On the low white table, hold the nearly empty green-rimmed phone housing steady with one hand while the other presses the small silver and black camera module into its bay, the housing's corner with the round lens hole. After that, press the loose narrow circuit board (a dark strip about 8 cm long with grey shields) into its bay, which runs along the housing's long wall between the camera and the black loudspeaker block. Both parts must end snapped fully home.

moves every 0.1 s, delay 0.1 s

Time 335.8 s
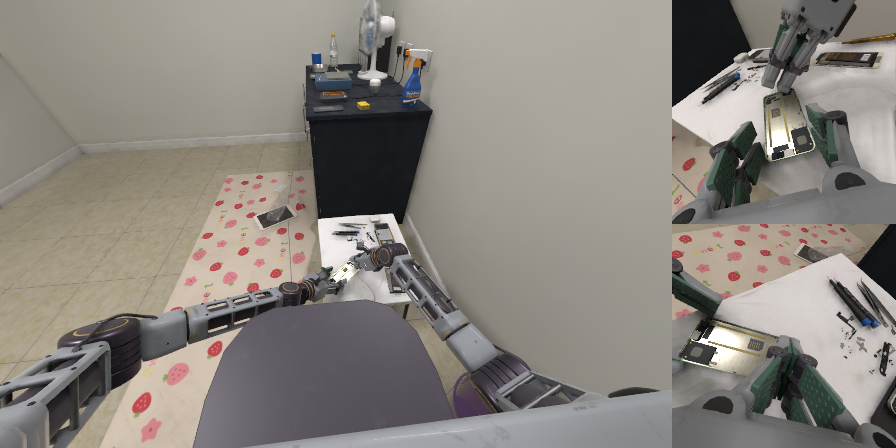C544 R523692389453576545569500572000e586636274 L502691371561550562571500430066e398614282

R500504500
R499504500
R499505500
R500505500
R500505500
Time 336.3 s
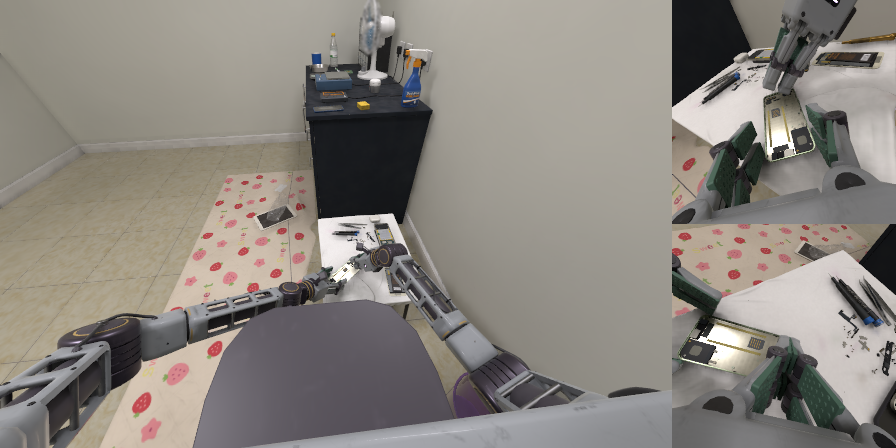C544 R523693389454577544569500572000e586636274 L502691371561550562571500430066e398614282

R500506500
R500507501
R500508501
R499502501
R500502500
hold
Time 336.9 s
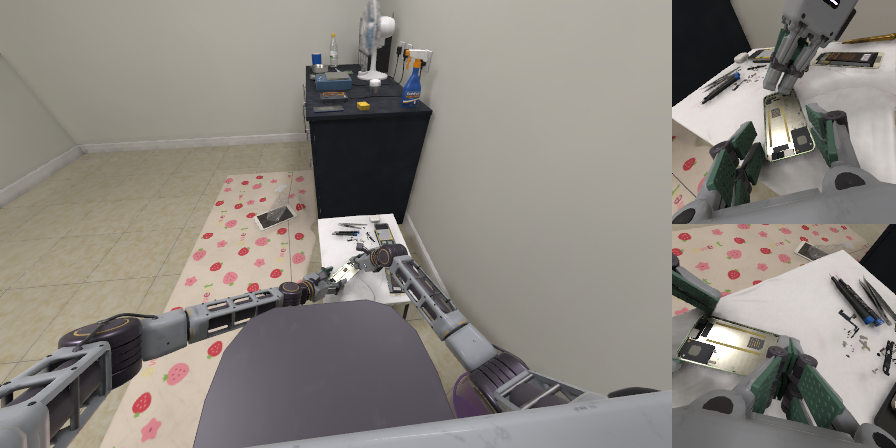C544 R523693390454577544569500572000e586636274 L502691371561550562571500430066e398614282

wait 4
R500504500
hold
hold
R502494501
R506485502500498500500
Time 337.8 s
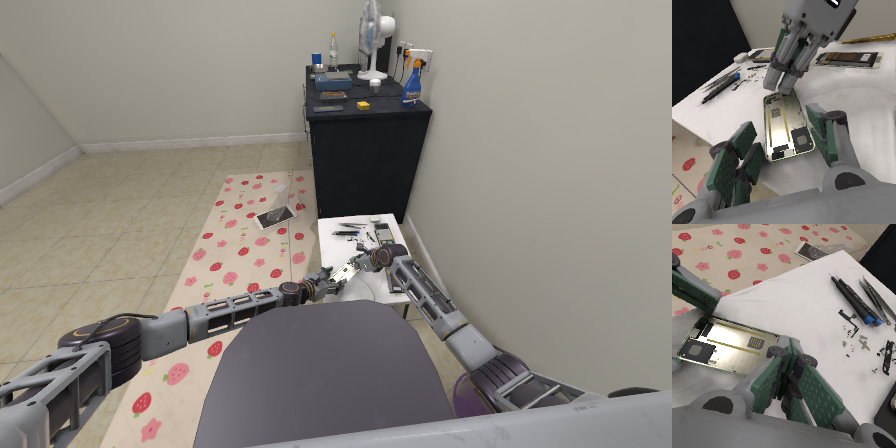C544 R523693389454577544569500572000e586636274 L502691371561550562571500430066e398614282

R512480503500490499500
R517483503499481498500
R521488504499477498500
R524492505499475498539
R527495505500475497500
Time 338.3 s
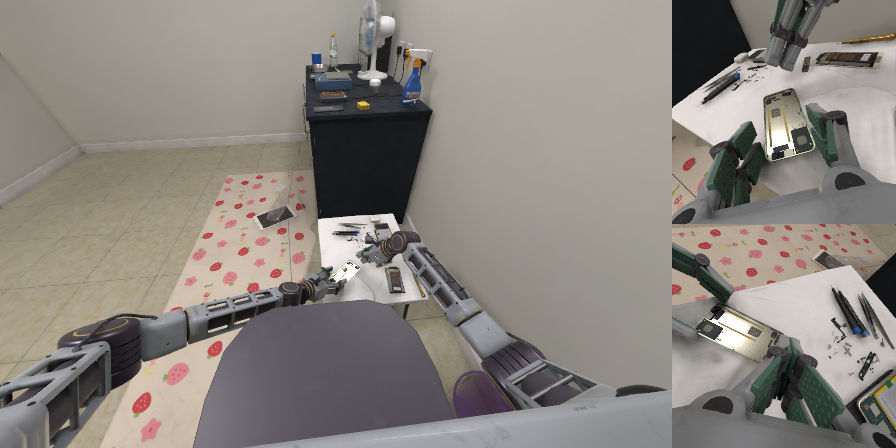C544 R531685390447578532551499586000e594632280 L502691371561550562571500430066e398614282

R528497505500475497500
R528501505499474498500
R528503506499475498500
R526506505499475497500
R523508504499476497500
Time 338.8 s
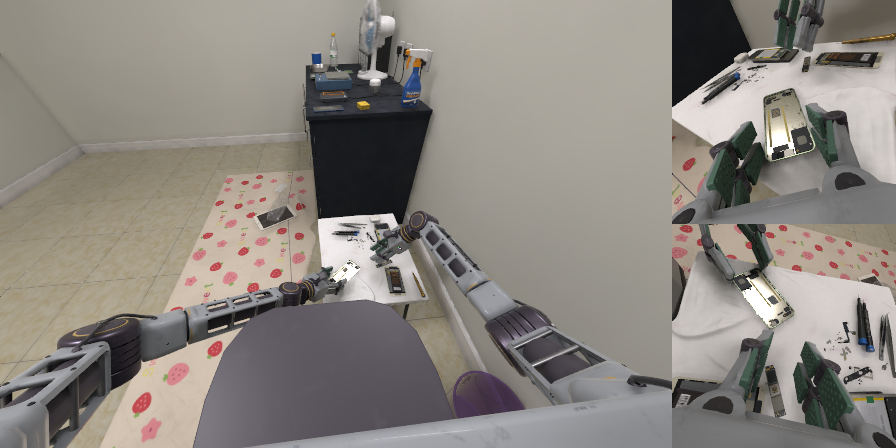C544 R547683393442581505506498600039e596621294 L502691371561550562571500430066e398614282

R518510503500478497500 L499503500
R513511502500480498500
R509511502499483498500
R506510503500488498500
R503509502500492498500
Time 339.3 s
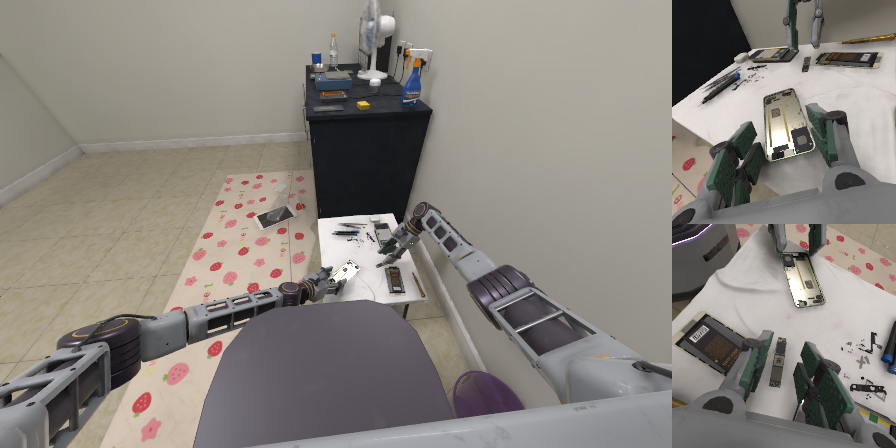C544 R556688394447583482466500594039e587609311 L502691371561550562571500430066e397614282

R502508501
hold
R500504501500500499500 L500502501
hold
hold
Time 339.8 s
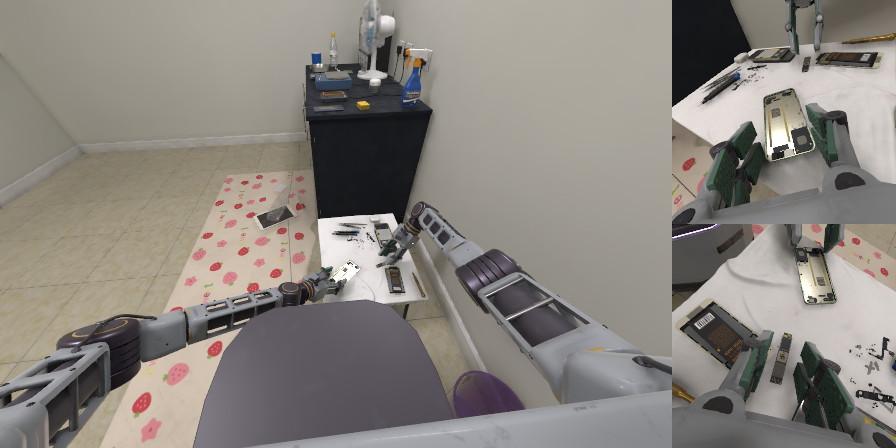C544 R558690394450584478460500591039e582605315 L502691371561550562571500430066e397614282

hold
hold
hold
hold
R501502502
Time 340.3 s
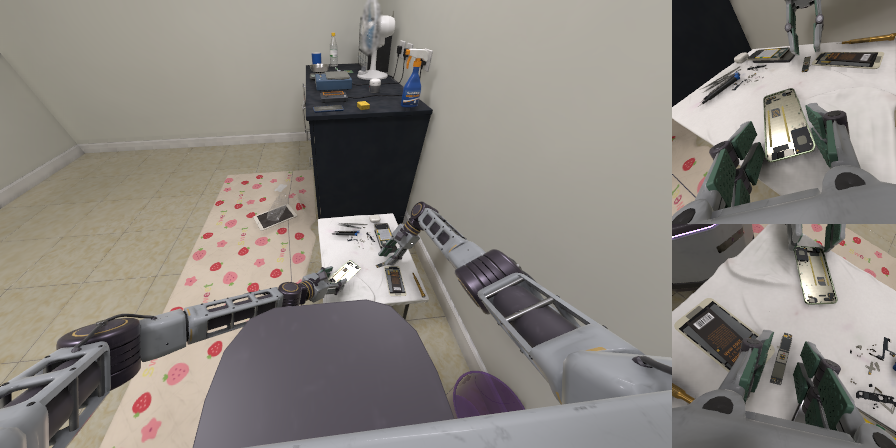C544 R558690394450584478460500591039e582605315 L502691371561550562571500430066e397614282

hold
hold
hold
R500503502500500500484
R501504504
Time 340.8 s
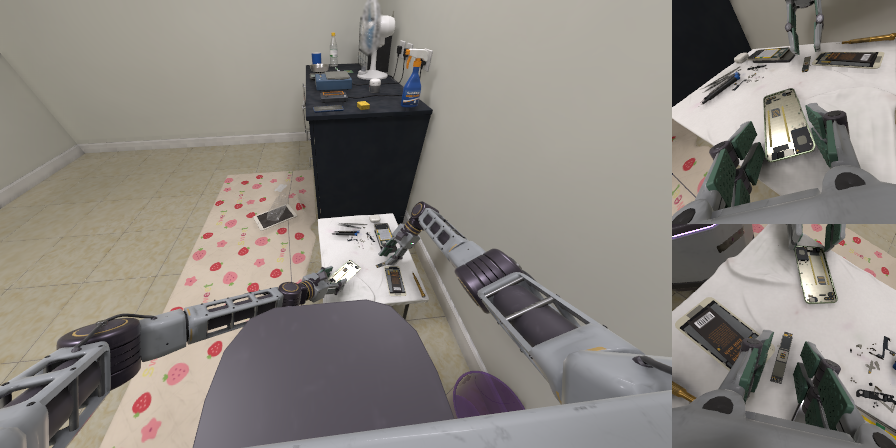C544 R558690394450584478460500592039e582604315 L502691371561550562571500430066e397614282

R502505505
R501506505
R501508503500501500500
R499508502
R500507502500500499500
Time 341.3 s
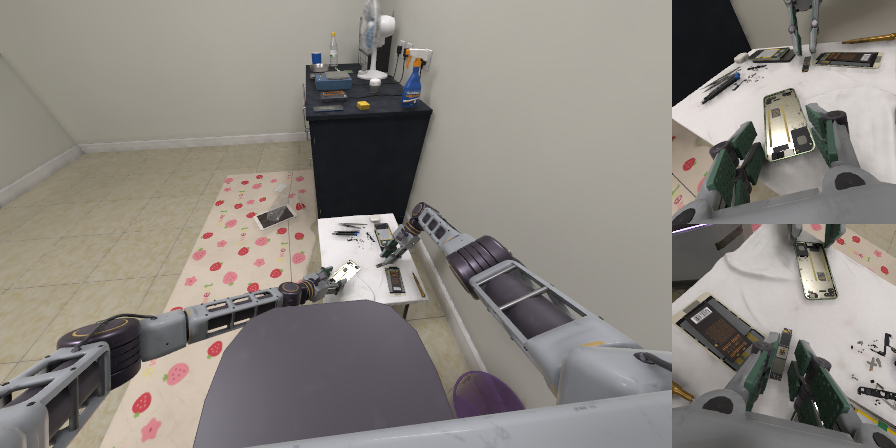C544 R559692395450584479460500592023e576599319 L502691371561550562571500430066e398614282

R499504502
hold
R500503502
hold
hold
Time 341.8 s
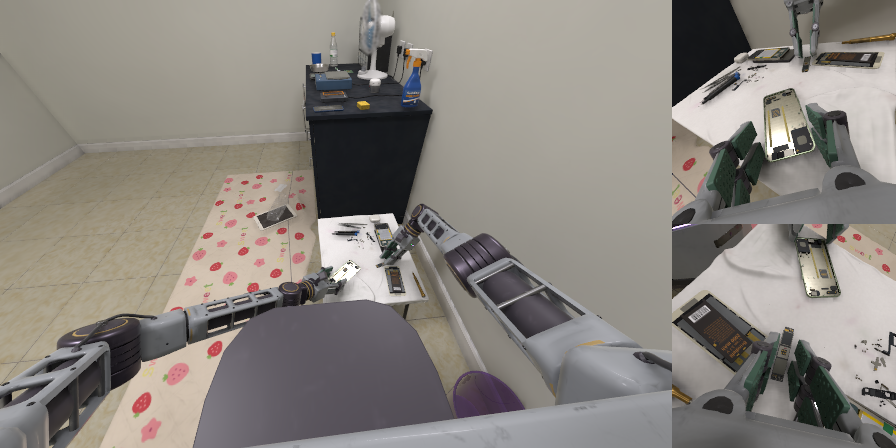C544 R559693395450584479460500592023e575598320 L502691371561550562571500430066e397614282

hold
hold
hold
R499502503e508504495
Re508505495
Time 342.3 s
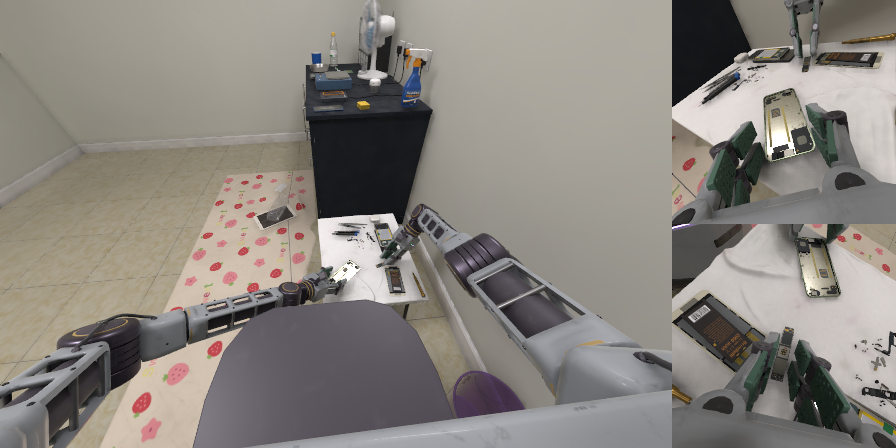C544 R559693395450584479460500592023e575598320 L502691371561550562571500430066e397614282

Re506502497
hold
hold
R500503502500500499500
R500503502501500497500
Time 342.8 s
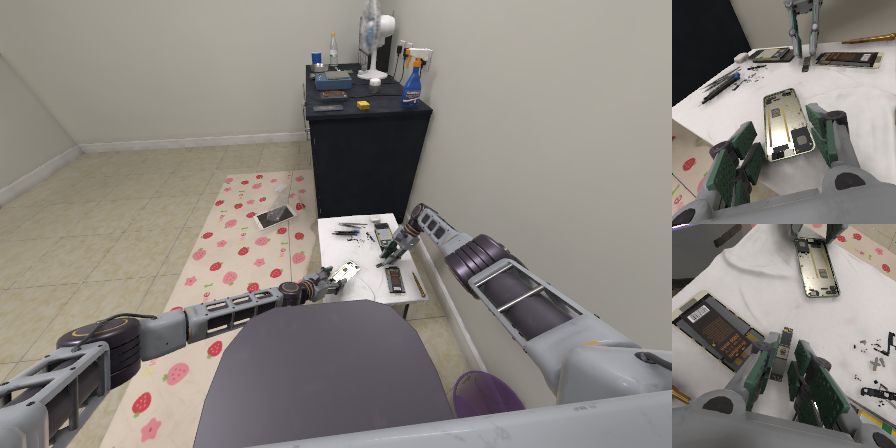C544 R559693395450584479460500592023e576599320 L502691371561550562571500430066e397614282

R499502501502500495500
R499503500502501494500e523522479
R498504500502501494500
R499504500501500496500
R499505501501500498500
